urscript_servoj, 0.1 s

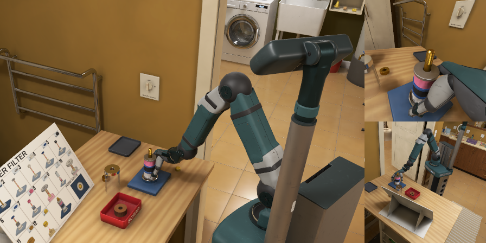R joints -4 29 128 -24 45, 587 74 58, 26 44 -86, 87 -50 0, 79, tips 15 0 125, 21 94 126, 4 93 126. Torso joints 638. Base. Camera -398 858 1020, 62 -60 -50, -67 -74 5
servoj([-0.0744, 0.5039, 2.2344, -0.4125, 0.7819])
rq_move(44)
set_thumb([0.015, 0.000, 0.125])
set_index([0.021, 0.094, 0.126])
set_middle([0.004, 0.093, 0.126])
set_torso([0.638])
set_base([0.000, 0.000, 0.0000])

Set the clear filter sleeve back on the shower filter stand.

servoj([-0.0735, 0.5044, 2.2339, -0.4123, 0.7813])
rq_move(22)
set_thumb([0.015, -0.005, 0.124])
set_index([0.021, 0.098, 0.125])
set_middle([0.004, 0.099, 0.125])
